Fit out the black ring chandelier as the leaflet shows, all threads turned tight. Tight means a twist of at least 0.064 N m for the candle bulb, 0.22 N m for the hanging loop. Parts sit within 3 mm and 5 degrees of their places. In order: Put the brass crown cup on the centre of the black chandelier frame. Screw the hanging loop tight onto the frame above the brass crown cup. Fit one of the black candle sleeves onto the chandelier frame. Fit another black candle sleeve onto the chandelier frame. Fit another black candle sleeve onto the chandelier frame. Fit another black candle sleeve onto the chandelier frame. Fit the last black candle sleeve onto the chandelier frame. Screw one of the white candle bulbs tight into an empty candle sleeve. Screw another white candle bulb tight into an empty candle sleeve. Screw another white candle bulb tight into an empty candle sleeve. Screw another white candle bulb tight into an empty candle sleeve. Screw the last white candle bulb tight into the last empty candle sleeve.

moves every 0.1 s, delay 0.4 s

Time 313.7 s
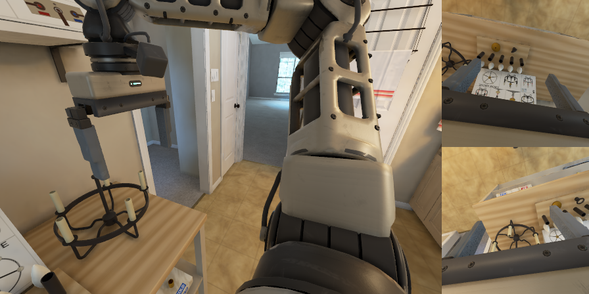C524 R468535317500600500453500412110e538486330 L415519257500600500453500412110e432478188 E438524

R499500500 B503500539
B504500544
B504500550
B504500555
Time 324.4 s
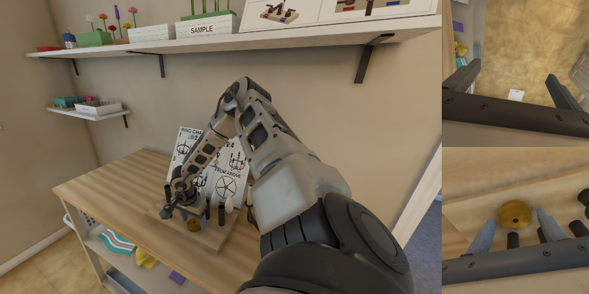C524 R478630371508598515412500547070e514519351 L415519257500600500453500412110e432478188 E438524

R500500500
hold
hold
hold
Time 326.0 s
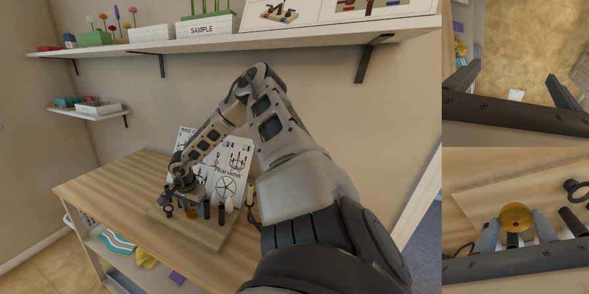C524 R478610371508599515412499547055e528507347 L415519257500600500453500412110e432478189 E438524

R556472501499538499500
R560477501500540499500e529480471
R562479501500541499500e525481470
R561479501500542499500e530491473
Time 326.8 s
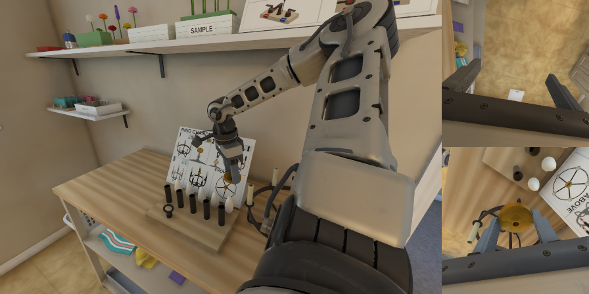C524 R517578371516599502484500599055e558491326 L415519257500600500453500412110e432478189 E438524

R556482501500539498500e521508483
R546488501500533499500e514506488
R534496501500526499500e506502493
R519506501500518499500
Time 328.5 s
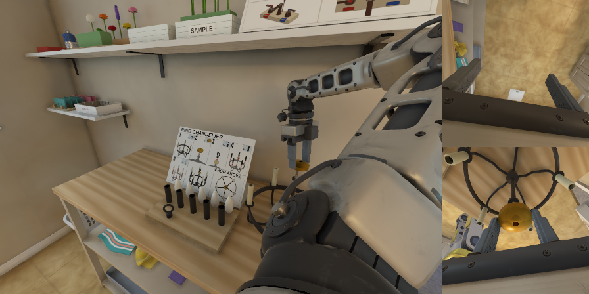C524 R562570372509598485585500553055e576496313 L415519257500600500453500412110e432478189 E438524

R500505500
R500505500
hold
hold
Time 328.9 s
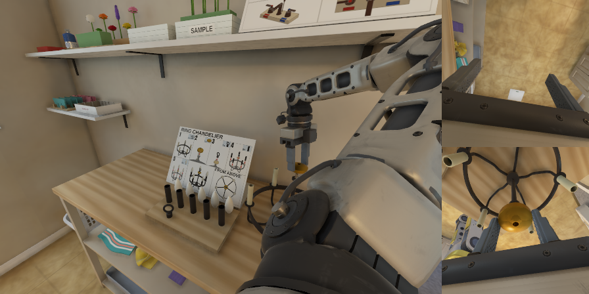C524 R562572372509598485585500553055e576497314 L415519257500600500453500412110e432478189 E438524

hold
R500508500
R500516500
R500515500
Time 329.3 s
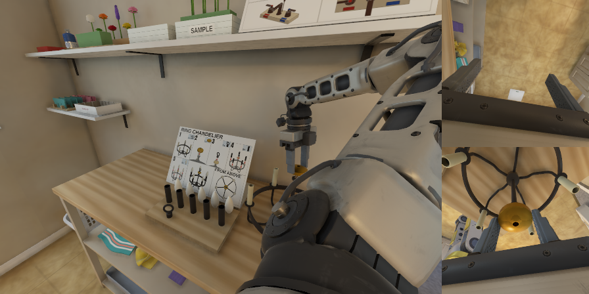C524 R562574372510598485585500553055e576497315 L415519257500600500453500412110e432478189 E438524

R500510500
hold
R500501500
hold
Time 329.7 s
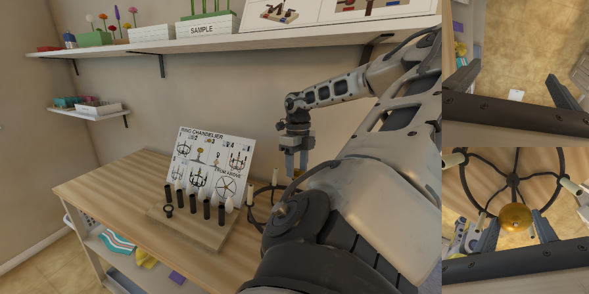C524 R562579372509598485585500553055e577499316 L415519257500600500453500412110e432478188 E438524

hold
hold
R500500500500500500515
hold
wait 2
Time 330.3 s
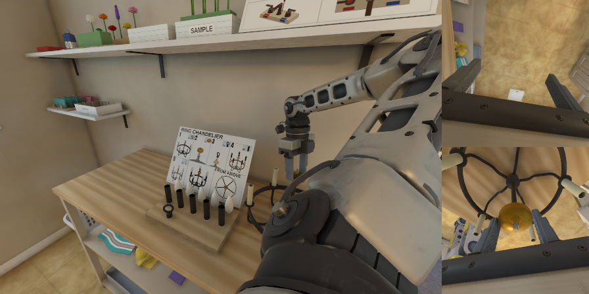C524 R562580372509598485585500553055e577499316 L415519257500600500453500412110e432478189 E438524

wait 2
Re505505499
Re511513498
Re514519498
Re514521498
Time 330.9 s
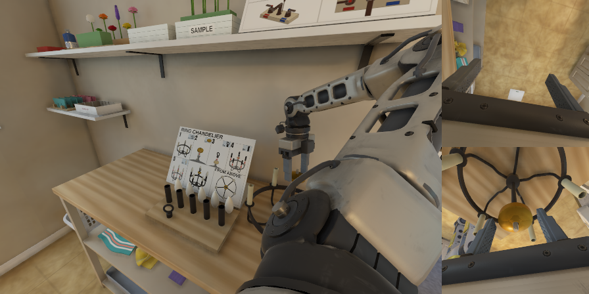C524 R562580372509598485585500553070e577499316 L415519257500600500453500412110e432478189 E438524

Re513522499
Re512522500
Re511522499
Re509522500
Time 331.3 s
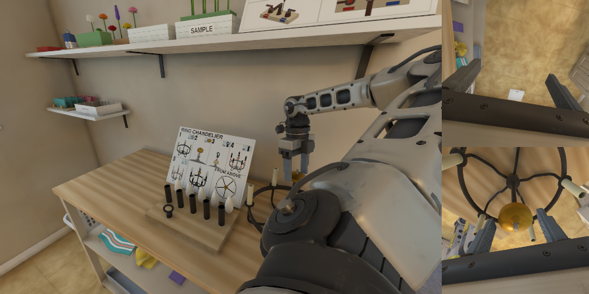C524 R562580372509598485585500553070e582507316 L415519257500600500453500412110e432478189 E438524

hold
hold
R500488500e501500498
R499476500e500497498
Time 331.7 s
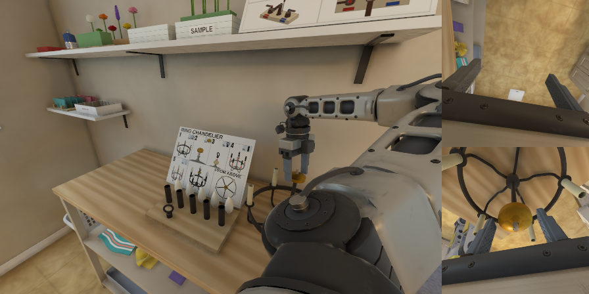C524 R562580372509598485585500553070e587517316 L415519257500600500453500412110e432478189 E438524

R497472500500499500500e498495500
R491476501500497500494
R480488502500494501500
R470502503501491501492
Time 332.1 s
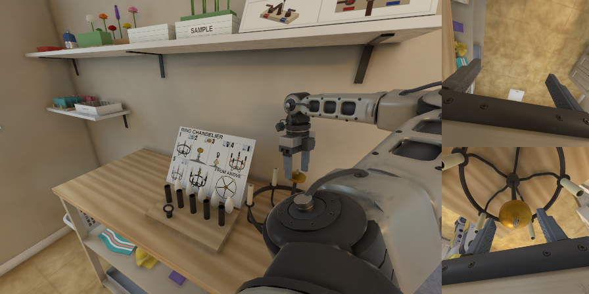C524 R562575372509598485585500553070e587517315 L415519257500600500453500412110e432478189 E438524

R459514504501487502500
R450521505501485502493
R445523506502484502500
R445524505502483502493e481519530
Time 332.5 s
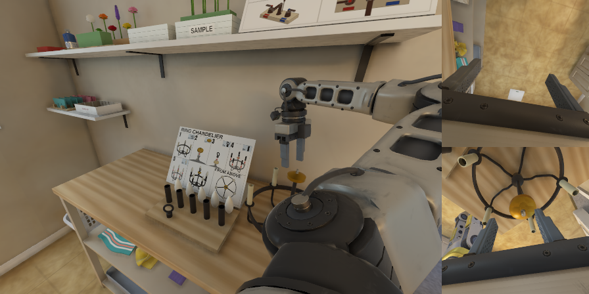C524 R553569373510599487580500560055e585516318 L415518257500600500453500412110e432478189 E438524

R445524505502483503500
R444523505502484503496
R444523505501484502500
R444524505501483502497
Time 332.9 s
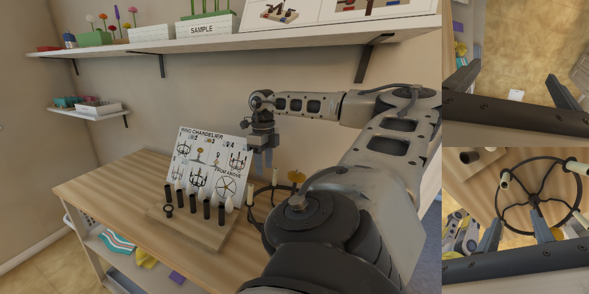C524 R530579375510599491562501578042e578522331 L415519257500600500453500412110e432478189 E438524

R445524505501483503500
R445523505501483503500
R445523505501483503500
R444523505501484503500
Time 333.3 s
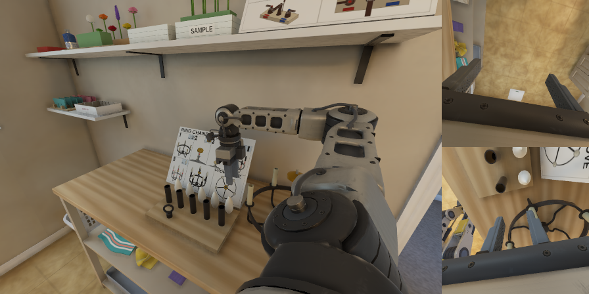C524 R505590377508600495540501592035e563534344 L415519257500600500453500412110e432478188 E438524

R444523505501484503500
R444523505501483503500
R448522505501484503500e453515502
R454519504501486503500e459510499
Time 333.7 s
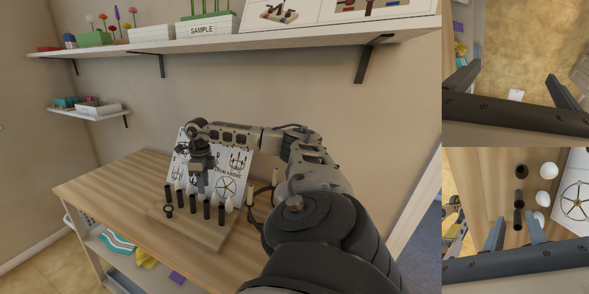C524 R480600380505600498516501599035e544548352 L415519257500600500453500412110e432478188 E438524

R466513504501490503500e469509497
R478510503501494502500
R490505502501497501500
hold
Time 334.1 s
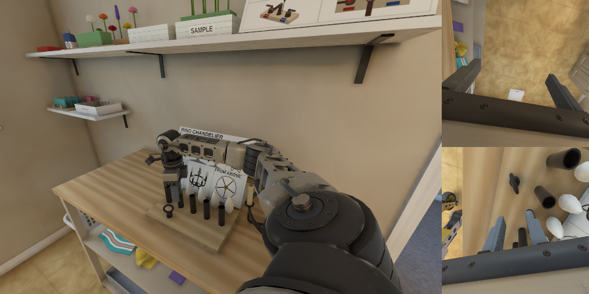C524 R457610381501600499491501600035e523556353 L415519257500600500453500412110e432478188 E438524

hold
hold
R500500500
R500506501
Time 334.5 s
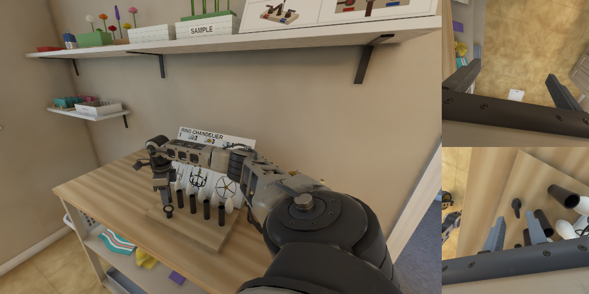C524 R451612382500600500485500599035e517558352 L415519257500600500453500412110e432478188 E438524

R500516502
R500524502500499499500
R500528500
R500525500
R500519500
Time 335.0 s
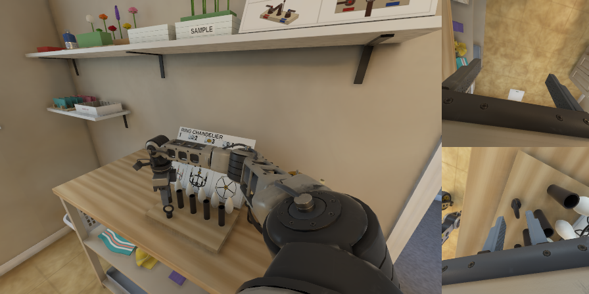C524 R451614382500600500486500599035e517559352 L415519257500600500453500412110e432478189 E438524

R500511500
hold
hold
R500500500500500500465
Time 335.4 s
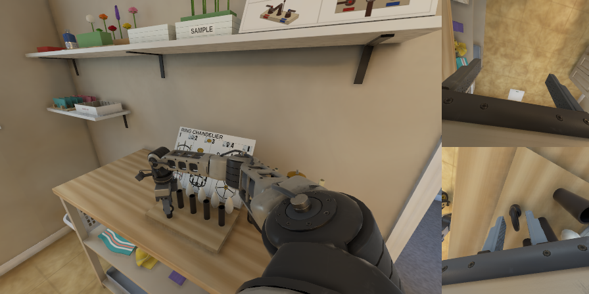C524 R451625383501600500485500599035e515563350 L415519257500600500453500412110e432478188 E438524

R500500500
hold
hold
hold
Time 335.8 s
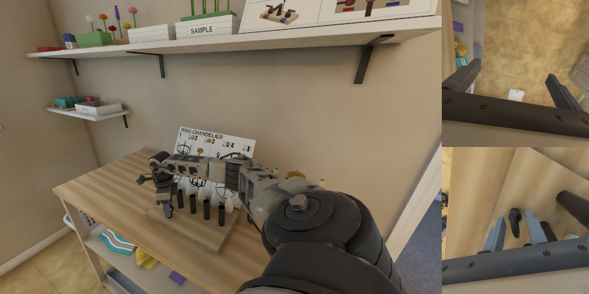C524 R451627383500600500485500599034e515563350 L415519257500600500453500412110e432478188 E438524

hold
R501487500
R502473500
R509460499500501501500
R520454498500502500500
R535457497500504500500
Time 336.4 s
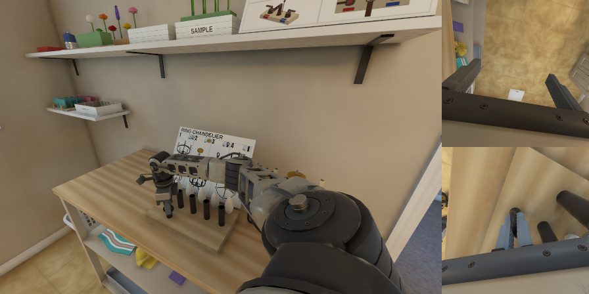C524 R451627382501600500485500599007e515563351 L415519257500600500453500412110e432478188 E438524

R546464495500505500500
R553469494499506500500
R556473494499506500500
R557475494499506500500
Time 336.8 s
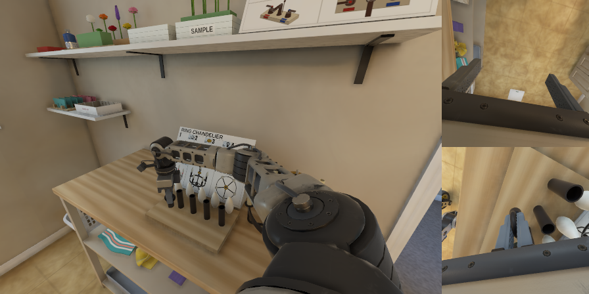C524 R458609382500600501487499599007e527555353 L415519257500600500453500412110e432478189 E438524

R557475494499506499500
R557475495500506499500
R557474495500506500500e546467471
R557474494499506500500
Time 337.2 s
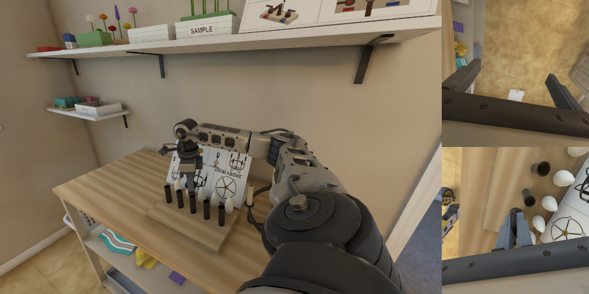C524 R481596380499600501496499600007e551543350 L415519257500600500453500412110e432478188 E438524

R557475494499506500500
R557475495500506500500
R556474495500505500500
R556474495500505500500
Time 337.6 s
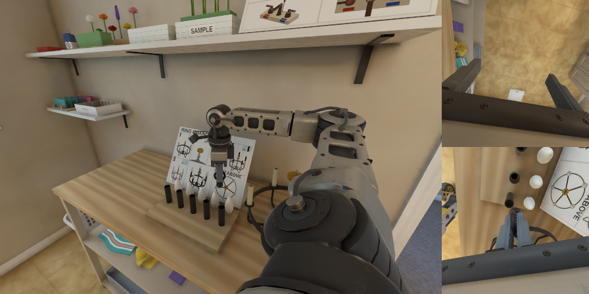C524 R507584377500600501505499600007e571528338 L415519257500600500453500412110e432478189 E438524

R556475495499506499500e521493466
R555476495499506499500
R551478495500506500500
R541485496500505500500
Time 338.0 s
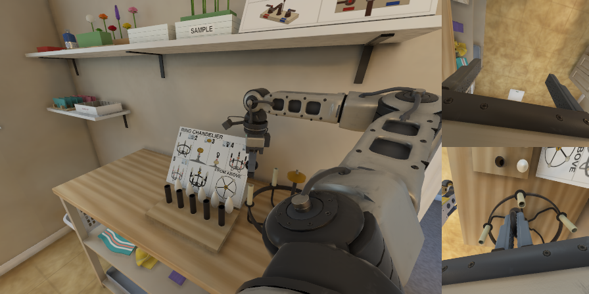C524 R532572375499600501514499599007e584519321 L415519257500600500453500412110e432478189 E438524

R530494497500503499500
R518505499500502499500
R508512500500502500500
R502510500
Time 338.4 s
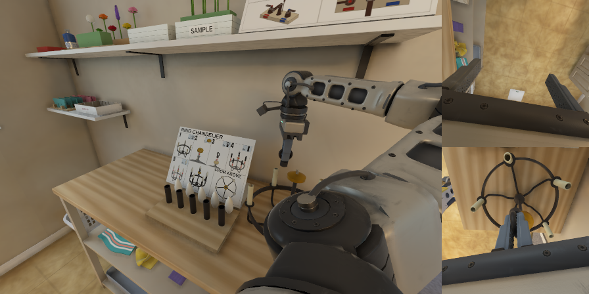C524 R555562372499600501523500597007e591517308 L415519257500600500453500412110e432478189 E438524

hold
R500500500
hold
hold
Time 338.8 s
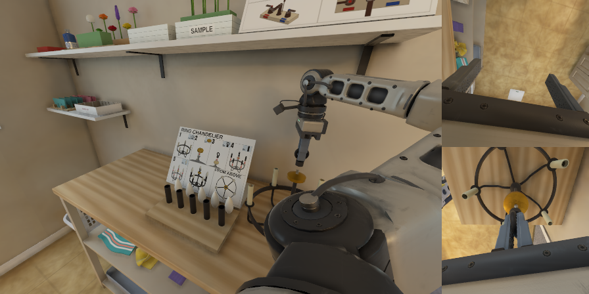C524 R562565372499600500526500597007e592518306 L415519257500600500453500412110e432478188 E438524

R499502501500500499500
R499504501499500499500
R499505501499500499500
R499506501
R500506501
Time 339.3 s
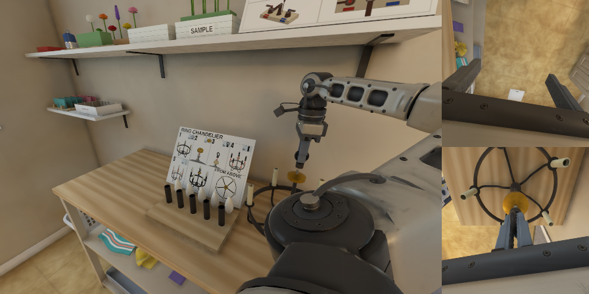C524 R562566372500600501526500597007e592518306 L415519257500600500453500412110e432478189 E438524

R500505500
R500505500
R500506500
R500505500
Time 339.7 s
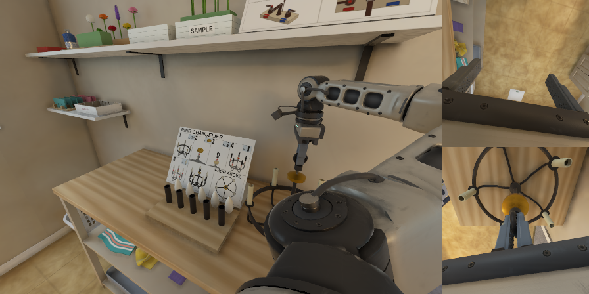C524 R562568372501600500526500597007e592518307 L415519257500600500453500412110e432478188 E438524

hold
hold
hold
R500501500500513500500
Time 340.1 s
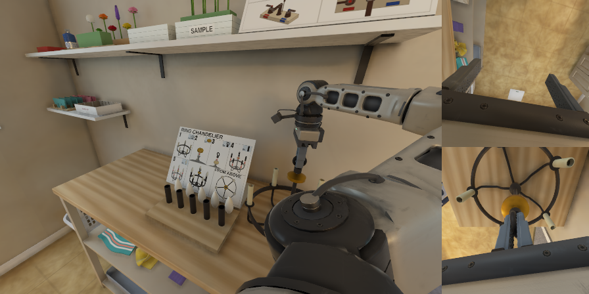C524 R562570372501600500526500597007e592518307 L415519257500600500453500412110e432478189 E438524

R500501500500528500500e498497502
R500501500500541500500
R500501500500550500500
R500501500499554500500
R500501500500556500500e496490500
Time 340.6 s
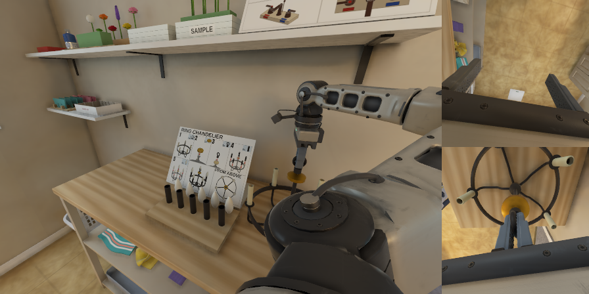C524 R562570372501600500539500592007e592518307 L415519257500600500453500412110e432478189 E438524

R500501500500556500500
R500501500499555500500
R500501500500555500500
R500501500500555500500e494487499
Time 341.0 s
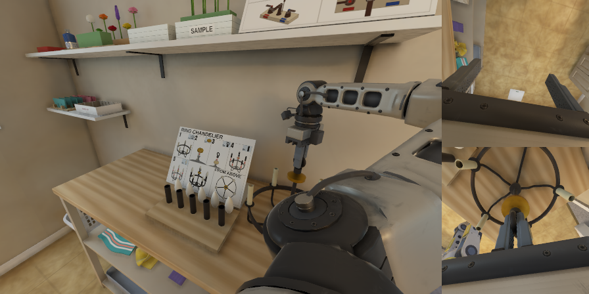C524 R562570372500600499592500540007e590513306 L415519257500600500453500412110e432478189 E438524

R500501500499555500500
R500501500500555500500
R499501500500555500500e491485500
R499501500499555500500
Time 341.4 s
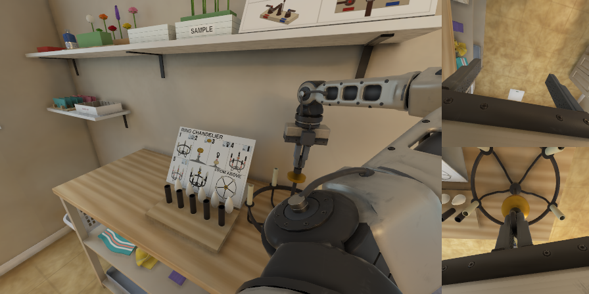C524 R562570372500600499591500458007e587507306 L415519257500600500453500412110e432478189 E438524

R499501500500555500500
R500501500500554500500
R500501501500545500500e489488502
R500501501500533500500
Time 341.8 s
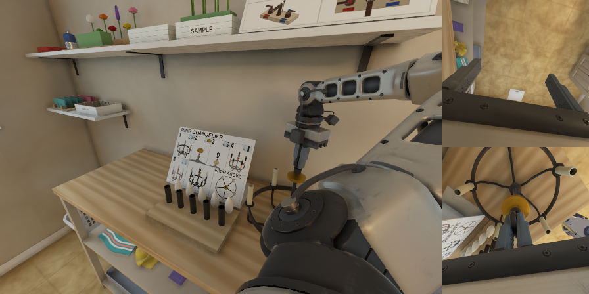C524 R562571372499600500529500404007e583500305 L415519257500600500453500412110e432478189 E438524

R500501501500518500500
hold
hold
R500500500500500500500
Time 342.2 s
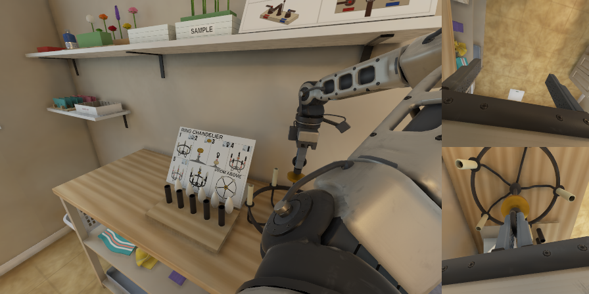C524 R562570372499600500457500410007e578493306 L415519257500600500453500412110e432478189 E438524

hold
hold
hold
R500500501500500500529
hold
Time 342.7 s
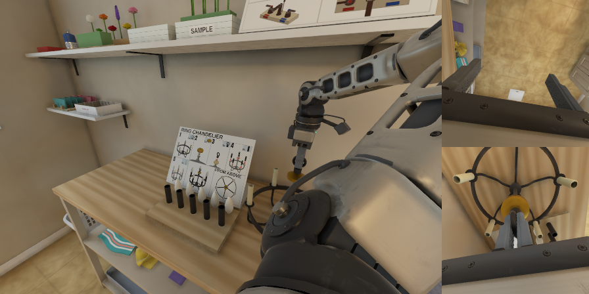C524 R562570372499600500448500415007e578493305 L415519257500600500453500412110e432478189 E438524

R500500500
hold
R500500500500499500519
R500501500500488500500
R500501500499475500500
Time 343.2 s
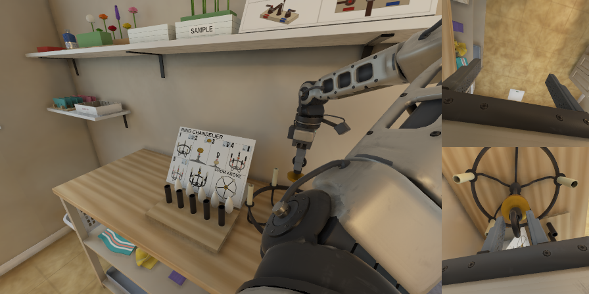C524 R562571372499600500448500415036e578493305 L415519257500600500453500412110e432478189 E438524

R500500500499461499500
R500500500500449499500
R500501499500444500500e515520499
R500500500500443500500
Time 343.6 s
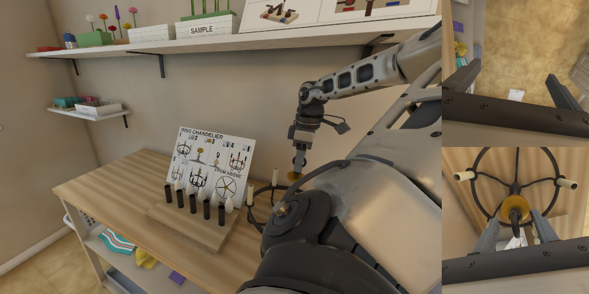C524 R562571372499600500459500409055e579494306 L415519257500600500453500412110e432478189 E438524

R500500500500442500500
R500500500500442500500
R500500500500442500500
R500500500500443500500e509518502
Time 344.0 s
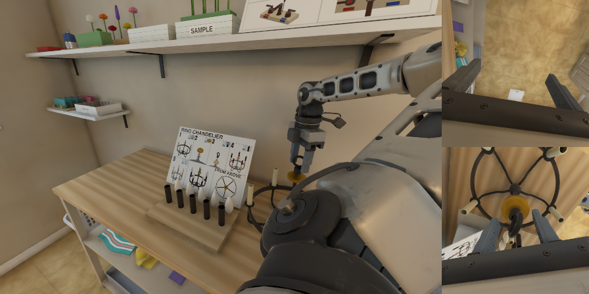C524 R562571372500600500535500406055e585502305 L415519257500600500453500412110e432478189 E438524

R500500500500443500500
R500500500500442500500
R500500500499442500500
R500500500499443500481e504515503
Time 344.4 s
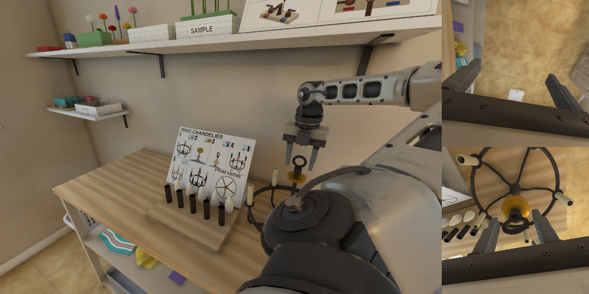C524 R562571372501600500595499468055e589509306 L415519257500600500453500412110e432478189 E438524

R500501500500451500500
R500500500500463501460
R500500500500478500464
R500500500500492500500
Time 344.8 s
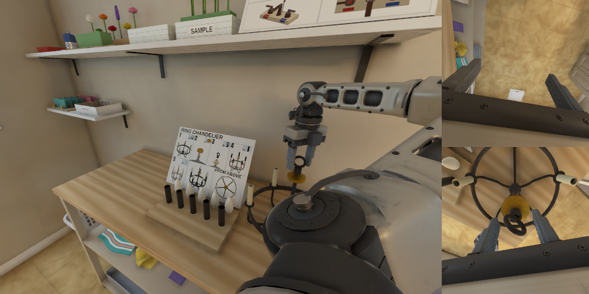C524 R562571372501600499585500553055e591515307 L415519257500600500453500412110e432478189 E438524

hold
hold
hold
hold
